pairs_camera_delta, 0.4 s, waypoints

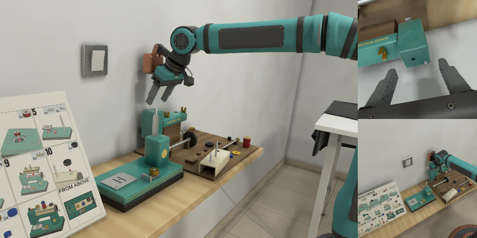R -72 -67 1007, -44 76 48, -58 17 -80, 68. Base. Camera 405, 7 -96 -27

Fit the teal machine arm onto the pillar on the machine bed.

position x=-8 y=+49 z=+19 rotation rx=+0.9 ry=-1.3 rz=+0.6 | base forward=+0 left=+0 turn_left=+0.0
